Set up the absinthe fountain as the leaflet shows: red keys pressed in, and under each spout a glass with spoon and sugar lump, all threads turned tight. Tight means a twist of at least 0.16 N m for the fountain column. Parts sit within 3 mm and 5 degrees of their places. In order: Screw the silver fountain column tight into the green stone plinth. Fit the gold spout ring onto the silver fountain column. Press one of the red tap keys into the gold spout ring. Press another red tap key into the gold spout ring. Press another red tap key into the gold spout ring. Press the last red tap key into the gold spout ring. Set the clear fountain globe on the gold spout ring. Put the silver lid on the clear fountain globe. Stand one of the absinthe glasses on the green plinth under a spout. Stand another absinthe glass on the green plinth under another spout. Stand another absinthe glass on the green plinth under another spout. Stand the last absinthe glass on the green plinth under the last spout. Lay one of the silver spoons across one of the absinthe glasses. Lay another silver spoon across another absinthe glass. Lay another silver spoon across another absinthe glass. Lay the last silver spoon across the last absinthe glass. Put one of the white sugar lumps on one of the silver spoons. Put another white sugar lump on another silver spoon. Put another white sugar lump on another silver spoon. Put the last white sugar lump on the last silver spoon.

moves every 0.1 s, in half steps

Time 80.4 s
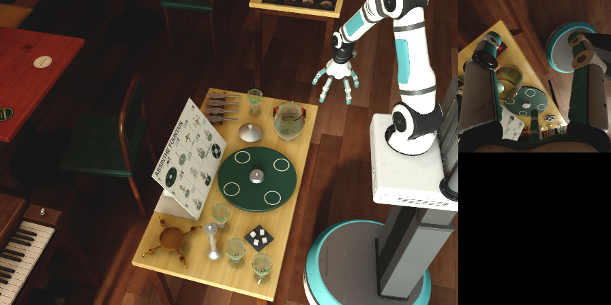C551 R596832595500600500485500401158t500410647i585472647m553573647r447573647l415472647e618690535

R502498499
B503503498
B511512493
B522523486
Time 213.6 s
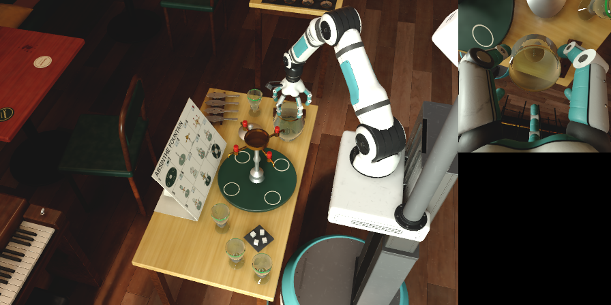C551 R552853595500600500575500566125t500429647i567478647m542557647r459557647l432478647e576712535

R498518497
R496540498
R496546498
R499536498
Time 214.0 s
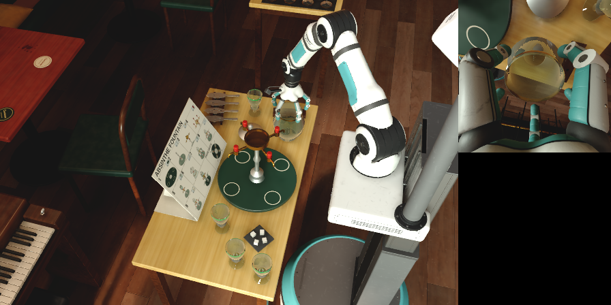C551 R551862595500600500575500566125t500429647i567478647m542557647r459557647l432478647e574717538

R502520496
hold
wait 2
R502498499t500502500i499500500m499499500r501499500l501500500
Rt500505500i496501500m497496500r503496500l504501500
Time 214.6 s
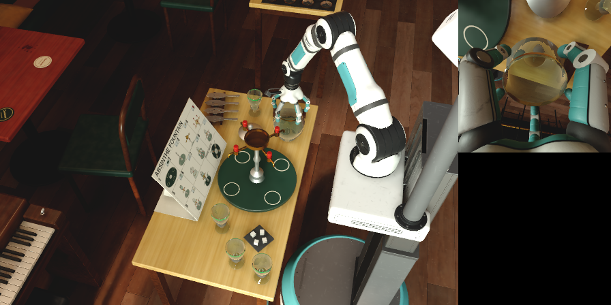C551 R551863595500600500575500566125t500429647i567478647m541557647r459557647l432478647e573718539

hold
Rm497496500r503496500l504501500
Rt500502500i496501500m497496500r503496500l504501500
Ri496501500m497496500r503496500l504501500
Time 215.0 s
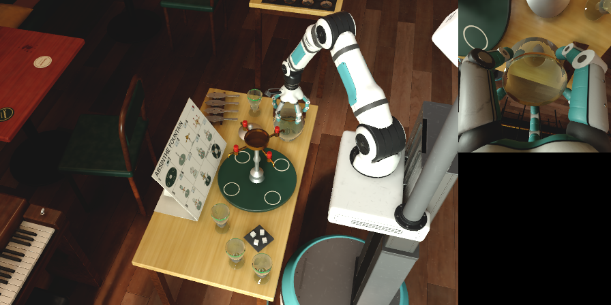C551 R551863595500600500575500566114t500434647i563480647m538553647r462552647l437479647e574718539

Rt500502500m497496500r503496500l504501500
Rt500503500i496501500m497496500r503496500l504501500
Rt500503500i496501500m497496500r501500500l504502500
Rt500503500i496502500m501500500r500501500l504502500
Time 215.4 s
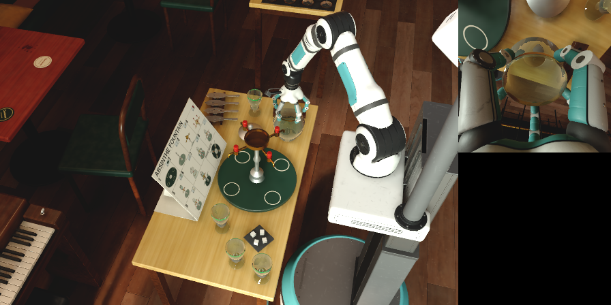C551 R551863595500600500575500566108t500437647i559481647m536550647r464550647l440481647e574718539

Rt500503500i501500500m501500500r500501500l499500500
Rt500503500
Rt500503500i494502500m496494500r504494500l506502500
Rt500513499i480507498m487482498r513482498l521506498
Rt500523496i467511493m479471493r521471493l534511493
Rt500526495i464512491m477469491r523469491l537512491
hold
Rl535511492
hold
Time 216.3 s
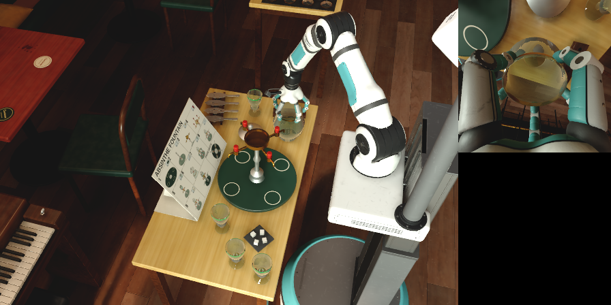C551 R551863595500600500575500566103t500440647i557482647m535548647r464548647l442482647e573718539

hold
R500476497
R498452497
R493436490501502502500
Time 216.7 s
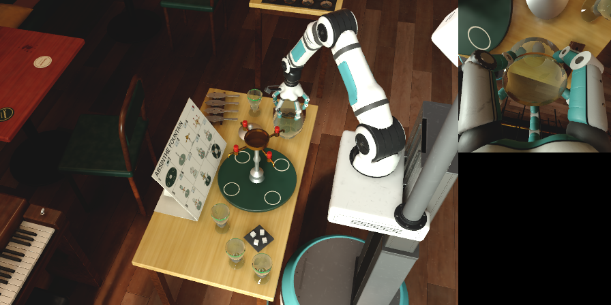C551 R550859595500600500575500566103t500440647i557482647m535548647r464548647l442482647e574715537

R488428484
R477418477500504500500
R468412469500504500500
R461404459500506500500r523471492
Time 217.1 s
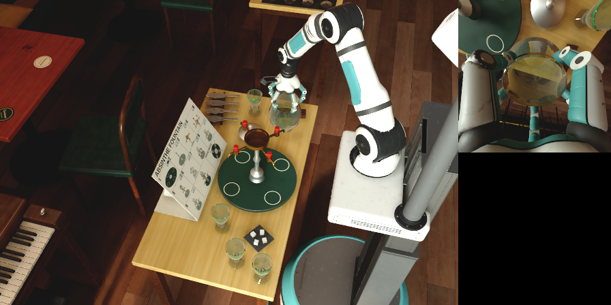C551 R544840589500600500577500563103t500440647i557482647m535548647r464548647l442482647e575704528

R456396456500506500500
R452392451500506500500
R451392449500506500500
R453392448500506500500
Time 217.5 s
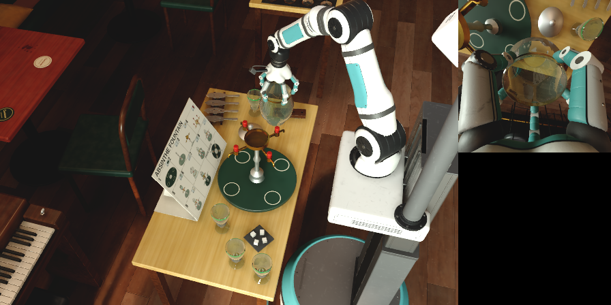C551 R533817579500600501580499560103t500440647i557482647m535548647r465548647l442482647e576692512

R453394445497506500500
R452398441498506501500
R453402435500506500500
R456412420500504500500r524471491
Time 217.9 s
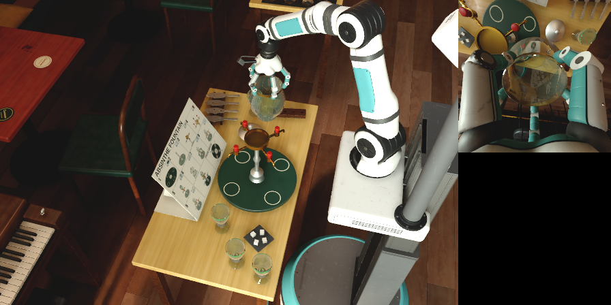C551 R524798567500600501583499556103t500440647i557482647m535548647r465548647l442482647e579684498

R459424408498504501500
R464444397498504501500
R467462394500504500500
R474492407
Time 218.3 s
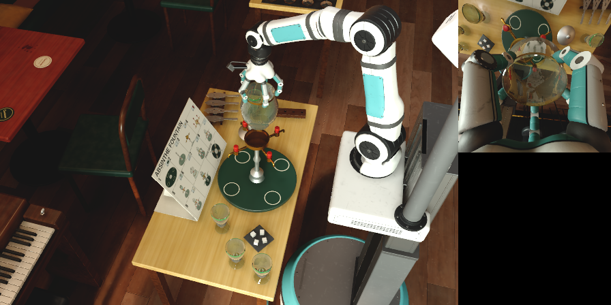C551 R515786542500600502585499553103t500440647i557482647m535548647r465549647l442482647e585679484

R482516428497502500500
R493532458
R498534484
R500522497
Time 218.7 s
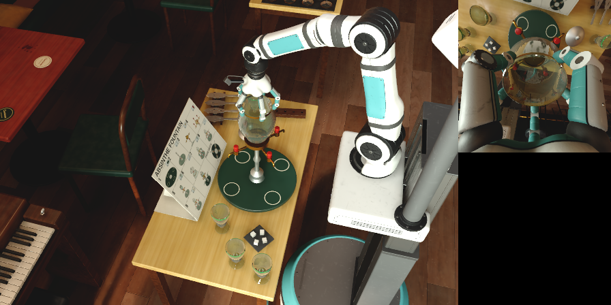C551 R512793534500600500585499553103t500440647i557482647m535548647r465549647l443482647e584679482

hold
hold
R504494499
hold
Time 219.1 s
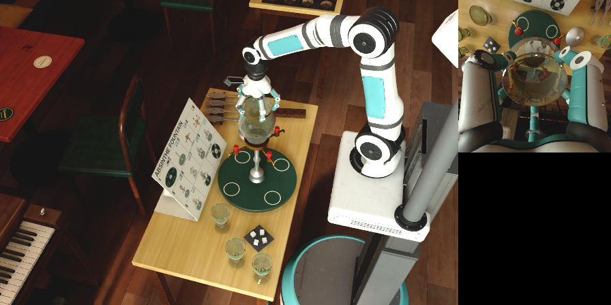C551 R512793534500600500585500553103t500440647i557482647m535548647r465549647l443482647e583679483

hold
hold
hold
R504496502
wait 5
Ri465513491r524472491
hold
hold
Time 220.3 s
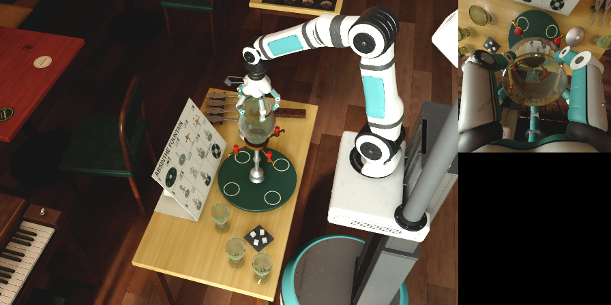C551 R513793534500600500585500553103t500440647i557482647m535548647r465549647l443482647e583679483

R503504498
R505514496
R503518498
R503516500
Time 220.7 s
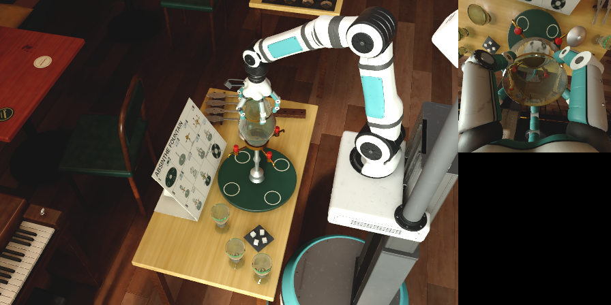C551 R513797534500600500585500553103t500441647i557482647m535548647r465549647l443482647e582679483

R503508500
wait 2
R503498500t500518498i473510495m482477495r519478495l527508496
Rt500506500i491503500m494492500r507492500l509503500
Rt500499500i501500500m500500501r500500501l499500500
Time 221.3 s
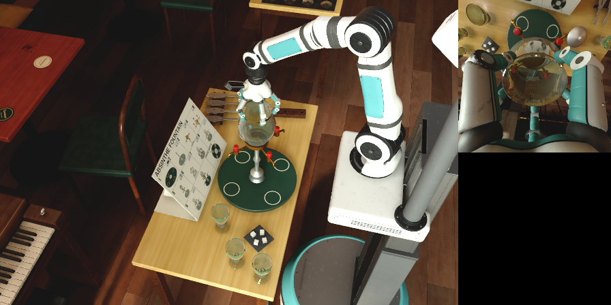C551 R513798534500600500585500553105t500440647i557482647m536549647r465549647l442482647e581679484

Rm500501500r500501500
Rt500499500
R502500499i501500500m500500499r500500499l499500500
Rt500498500i502499500m501502500r499502500l498499500
Rt500493500i506498500m504505500r496505500l494497500
Rt500491500i509497500m506508500r494508500l491496500
Rt500489500i510496500m507509500r493509500l490496500
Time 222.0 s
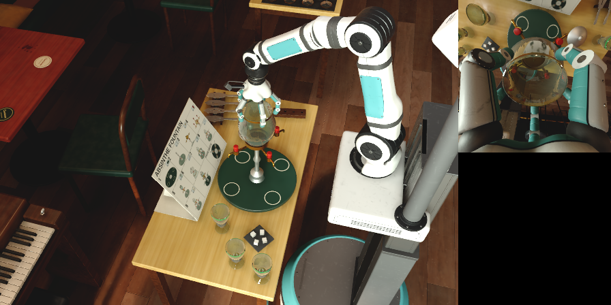C551 R513798534500600500585500553119t500433647i564480647m540555647r461555647l436479647e581679484

Rt500491500i509497500l492497500
hold
Rt500498500
hold
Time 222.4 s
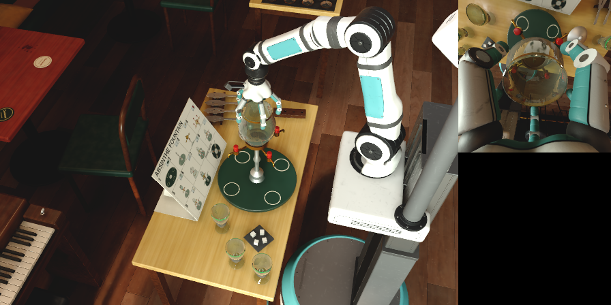C551 R513798534500600500585500553135t500424647i572477647m544561647r456561647l428477647e581679484

hold
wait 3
R504476505t500505500i498500500m498498500r502498500l502501500
R506456511t500508500i495502500m496495500r504495500l506502500
R512452531500496500500t500511500i492503500m495493500r506492500l509503500
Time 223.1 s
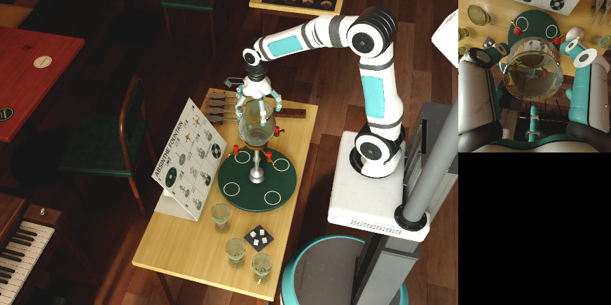C551 R513794535500600500585500553129t500428647i571477647m543559647r457559647l430477647e583679483

R517460555499494498500t500509500i490503500m494491500r506491500l511503500
R521482580498492497500t500506500i490503500m494491500r507491500l511503500
R524508597496490495500t500504500i490503500m493491500r507490500l511503500
R524528607496490495500t500504500i490503500m493491500r507490500l511504500
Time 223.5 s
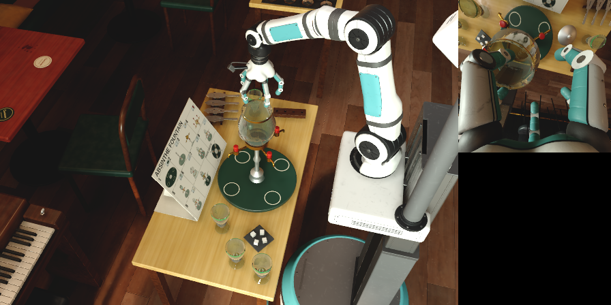C551 R517790551502600498581499558106t500437647i560481647m536549647r465549647l442481647e581681489

R521542610498492497500t500505500i489503500m493491500r507490500l511504500
R515558602499494498500t500507500i489504500m493490500r507491500l511504500
R508574590500496497500t500507500i489504500m493490500r507490500l511504500
R499588574502500499500t500509500i489504500m493490500r507490500l512504500
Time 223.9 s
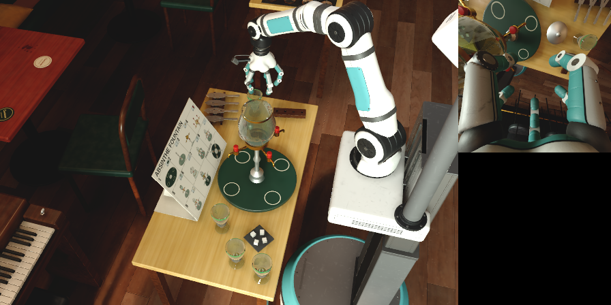C551 R520802574505600496578499562084t500444647i548485647m528539647r473538647l454485647e572690507

R491600560503504500500t500510500i489504500m493490500r507490500l512504500
R484608548503506500500t500511500i488504500m493490500r507490500l512504500
R482610542504506502500t500511500i488504500m493490500r507490500l512504500
R481612537504506505500t500511500i488504500m493491500r503495500l508502500
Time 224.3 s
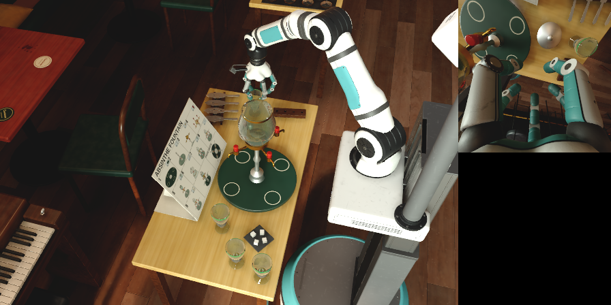C551 R517826586505600496581498559057t500457647i535489647m520527647r481527647l468490647e564704521

R480612533504506505500t500512500i494502500m496495500r503495500l506502500
R479612529504506502500t500512499i494502499m497496499r503497499l504501499
R479614529505506504500t500504500m498497499r502498499l503501499
R479614529505506504500t500508496i484505493m491488493r509487493l515505493
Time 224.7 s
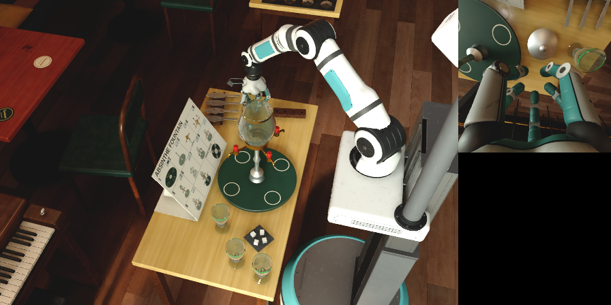C551 R512851594502600498583499555040t500470646i527492647m516521647r484522646l474492647e556722532

R480612526504508505500t500501500i498500500m500499500r501499500l501500500
R485602519504506505500t500504501m501502501
R490590513505504504500t500507498i493502497m496494497r504494497l507502497
R494566505t500499500i503499501m502503501r498503501l497499501
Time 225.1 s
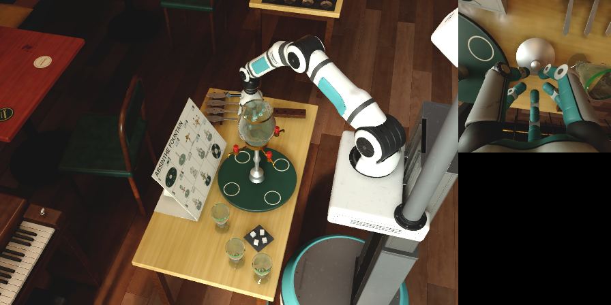C551 R509874599500600500586500552032t500474646i522493646m513518645r487519645l478493645e552741539

R496544501t500500501
R499522498r496506503
Rt500500501
Rr499501501
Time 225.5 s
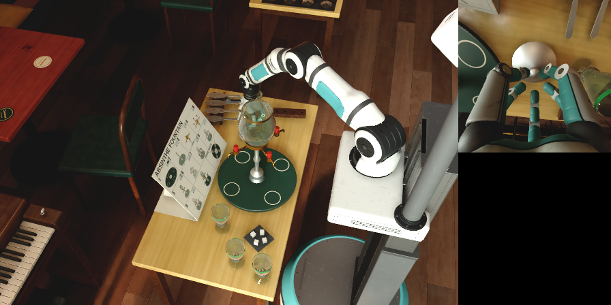C551 R509881599500600501586500552035t500474647i524492646m515520646r485521646l476492646e551747539

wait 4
R500496497
R499496496
hold
hold
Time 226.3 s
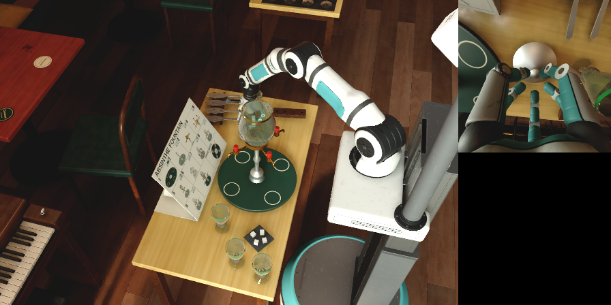C551 R508880599500600501586500552036t500474647i524492646m515521646r485521647l476492646e551746539

hold
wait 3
R501518502
R501540502
R502546499497500500500
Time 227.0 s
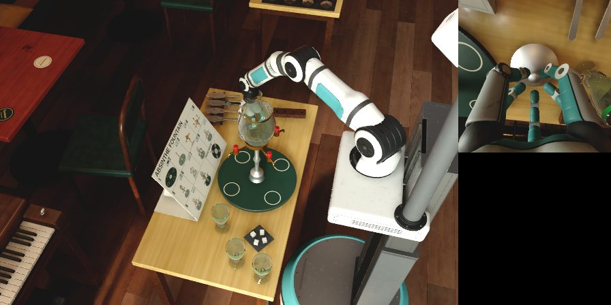C551 R508885599500600500586500552036t500474647i524492646m515521646r485521647l476492646e551751540

R502538499
R502522499
hold
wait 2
Rt500503500i497501500m499498500r502497500l502501500
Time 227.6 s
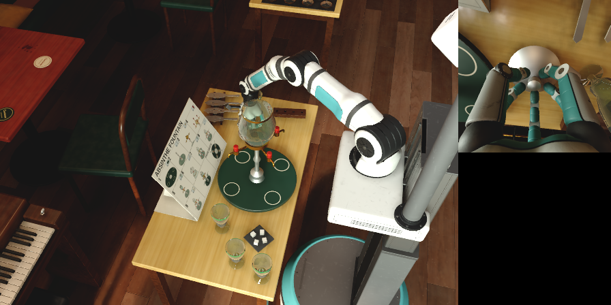C551 R508890600500600499586500552036t500474647i524492646m515521646r485521647l476492646e551756541

Rt500505500i496501500m498497500r503496500l504501500
Rr503496500
Rt500505500i496502500m498497500r503496500l504501500
Rt500505500i496502500m498497500r503496500l504501500
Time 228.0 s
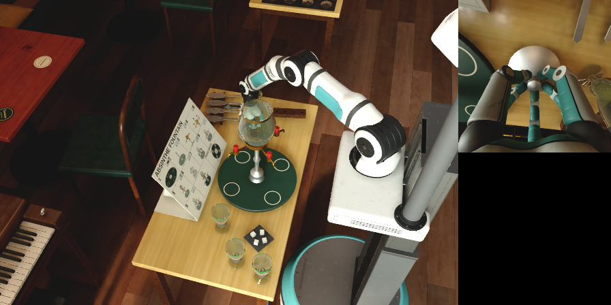C551 R508890600500600499586500552026t500480647i520493646m513518646r488517647l480493646e551756541

Rt500505500i496502500m498497500r503496500l504502500
Rt500505500i495501500m497497500r503495500l504502500
Rt500499500i495501500m497497500r500499499l504502500
Rt500499499i499500500m497496500l499500500
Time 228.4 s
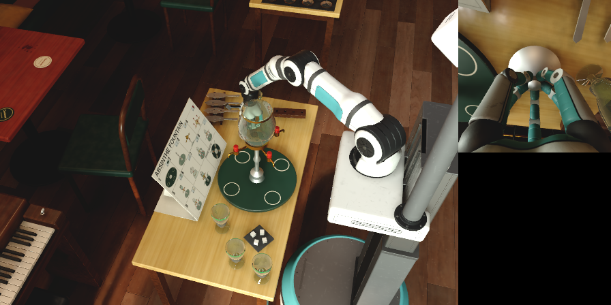C551 R508890600500600499586500552021t500481647i517495647m511515647r489516648l482494647e551756541

Rt500506497i494502496m497495497r505492495l506502496
Rt500512495i488504492m493490493r510487492l513504493
Ri487504492r510487492l514505492
Ri488504493l513504493
hold
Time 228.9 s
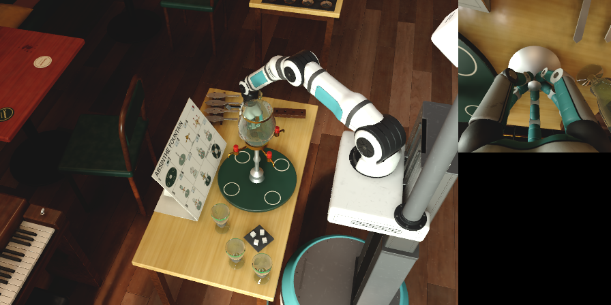C551 R508890599500600499586500552019t500483647i516495646m510514646r490515647l483495646e551756541

Rm493490493l512503494
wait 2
R502476496
R502454496
R499438496t500511494m492490493r509486492l513504493
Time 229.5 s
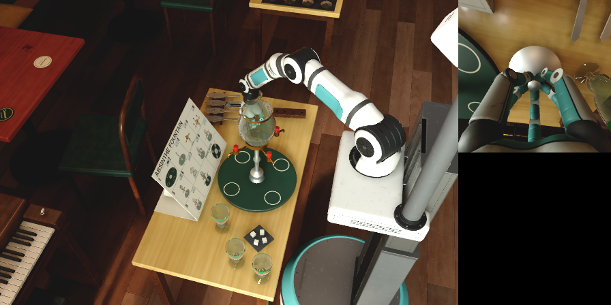C551 R508886599500600500586500552018t500483647i516495646m510514646r490515647l483495646e551752540

R500432493
R500424490t500512493i486505492m491489492r510485490l514504492
R502418486t500513493i484506491m490488491r511483489l516505491
R501406482t500514492i484506490m490487490r512482488l517505490
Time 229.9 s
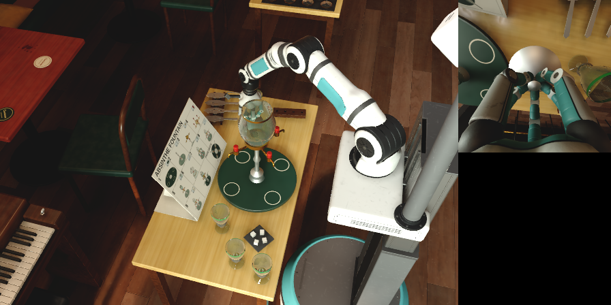C551 R508870598500600500586500552018t500483647i516495646m510514646r490515647l483495646e552738537

R499396478500502500500
R497386477
R500382474
R502378473
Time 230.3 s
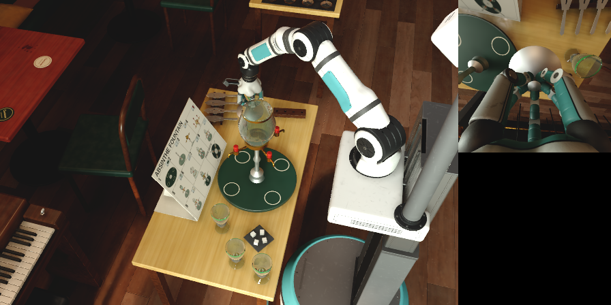C551 R508846593500600500586500551018t500484647i516495646m510514646r490514647l483495646e556719530

R502376473
R501376472
R501378469
R501378469
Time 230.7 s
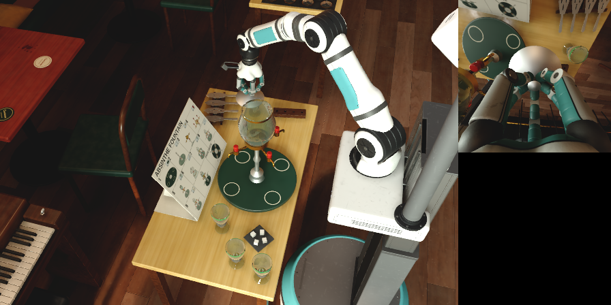C551 R508820587500600500586500551018t500484646i516495646m510514646r490514647l483495646e562703519

R503380468
R504380462499502498500
R504382456
R505390444
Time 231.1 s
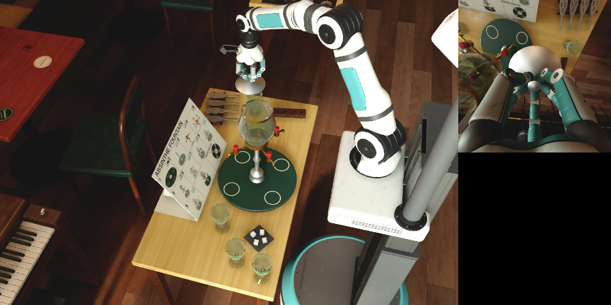C551 R508797580500600500586500550018t500484646i516495646m510514646r490514647l483495646e569691507

R506400430
R510416411500498500500i485505491m490488491r513482487l516506490
R512436397
R513460386499498498500
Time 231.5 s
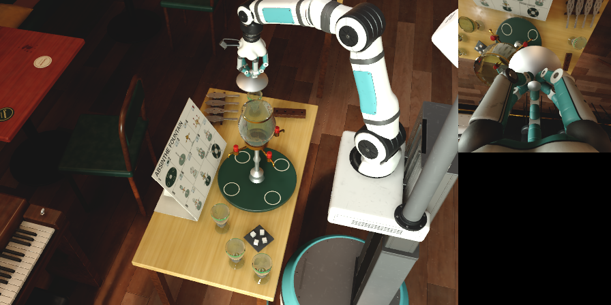C551 R510775560500600501586500551018t500484646i516495646m510514646r490515647l483495646e579682491

R514482383497496500500
R514510396
R511530416
R507540450
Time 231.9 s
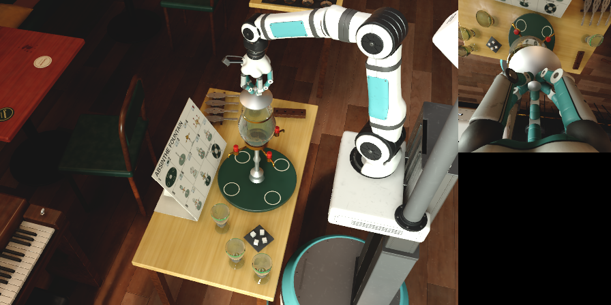C551 R512777537500600500585500552018t500484646i516495646m510514646r490515647l483495646e588677480

R504538479500498500500
R502524496
R503506500
Rt501515492i485506492m490488492l516505491
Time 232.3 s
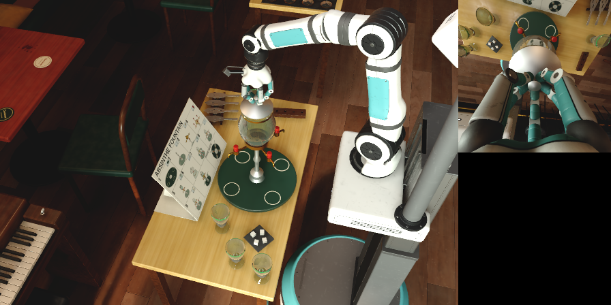C551 R513782534500600500585500553018t500484646i516495646m510514646r490515647l483495646e587677480

hold
hold
hold
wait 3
R504500502
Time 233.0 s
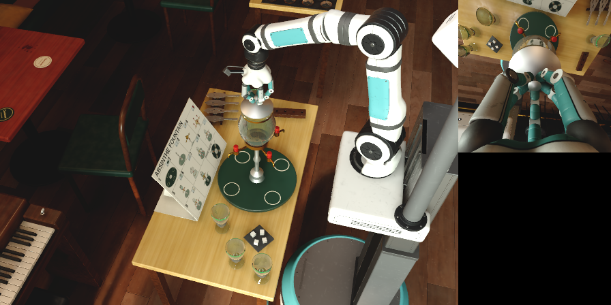C551 R513782534500600500585500553018t500484646i516496646m510514646r490515647l483495646e587677480

hold
Rt501515491r513481486l515505491
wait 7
R502504499
R502510496
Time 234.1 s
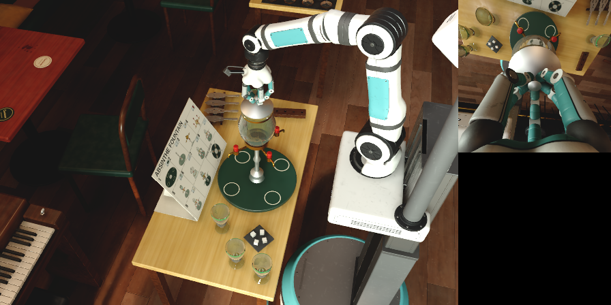C551 R513782535500600500585500553018t500484646i516496646m510514646r490515647l483495646e587677480

R502514496
R502514499
hold
R503502500
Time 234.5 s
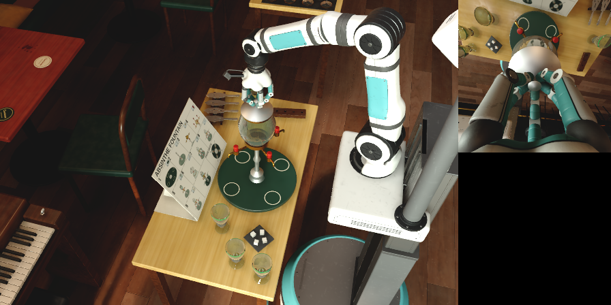C551 R512786534500600500585500553018t500484646i516496646m510514646r490515647l483495646e586678480

Rt501515491i486506491r513480485l515505492
Rt501515491
Rt501511494i489505494m492491494r510484490l511503494
Rt500504498i496502498m497497498r504495497l504501498
Rt500499500i500499500m500501500r500501500l499500500
Ri501500500
Rt500499500i501500500m500501500r500500499
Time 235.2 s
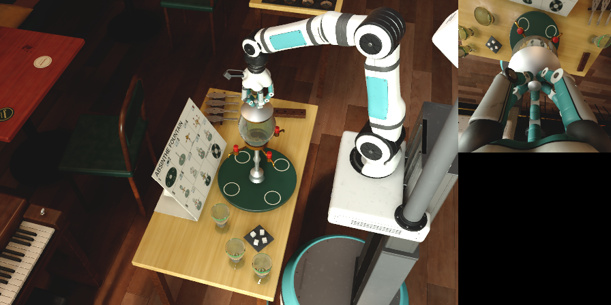C551 R513786534500600500585500553022t500482647i517495647m511516647r489517647l482495647e586678480

Rm501500500r500500499l499500500
Rt500497499i503499499m502502499r498502499l497499499
Rt500492499i507497499m504506499r496505499l493497499
Rt500492500i508497500m504506500r495505500l493497500
Ri505498501m503504501l495498501
